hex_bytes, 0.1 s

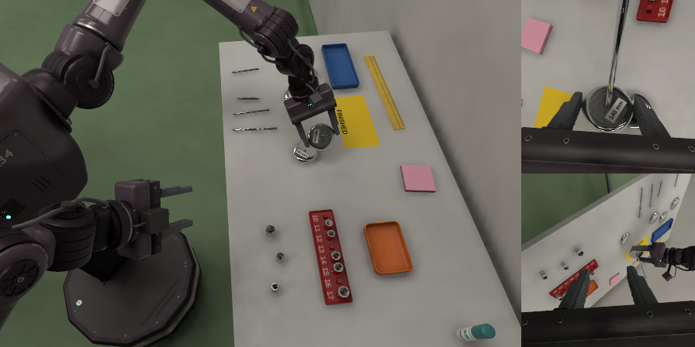R -139 536 248, 51 69 51, 1 -60 80, 50. L 146 684 511, 37 87 -33, -92 29 -26, 69. Camera 1623, -1 86 51, 100 1 0

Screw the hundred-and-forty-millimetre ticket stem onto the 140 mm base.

8008008008008008008B67A677181886483873B75F
